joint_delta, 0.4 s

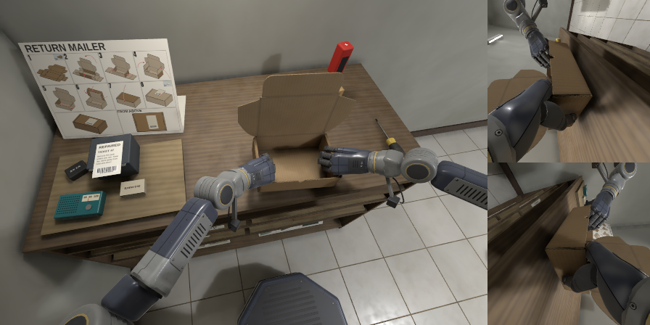R joints 63 60 -105 96 77 -26 -73, 527 -125 869, 64 4 -76, 3 100 8, 6, tips 12 34 125, 21 55 123, 4 56 124, -13 55 122, -28 57 110. L joints 57 59 -101 91 87 -29 -86, 538 98 872, 64 -12 -76, 8 99 -9, 9, tips 15 -33 125, 21 -55 124, 4 -58 124, -12 -57 121, -27 -59 109. Torso joints 594. Base. Camera 239 217 1473, 48 -12 -87, -20 -98 2

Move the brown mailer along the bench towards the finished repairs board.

R434514553441582480439494t503520493i500500500m500499499r500499500l500499500 L458511542461519487497491t502481494i500501500m499501500r499500500l500500500 B500500500
